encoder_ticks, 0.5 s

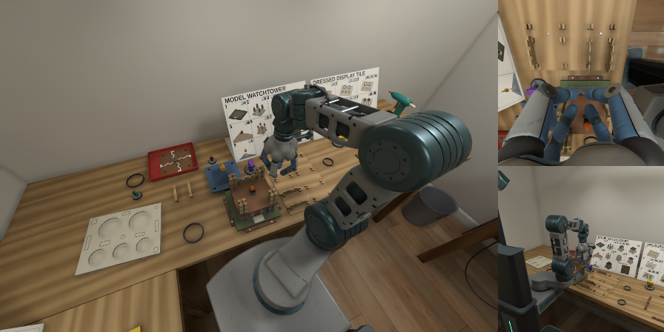R joints 77 -75 -13 127 -1 66 -128, 352 -164 167, 0 1 -100, -62 79 0, 25, tips 0 -22 157, 22 0 158, 0 22 158, -22 0 158. Torso joints 537. Base. Camera 8 127 705, 57 -30 -76, -46 -89 0
2922,1190,1904,3490,2035,2798,586,25,0,-22,157,22,0,158,0,22,158,-22,0,158,537,0,0,2048

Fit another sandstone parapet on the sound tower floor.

3005,1250,1998,3613,2047,2581,434,25,0,-22,157,22,0,158,0,22,158,-22,0,158,537,0,0,2048
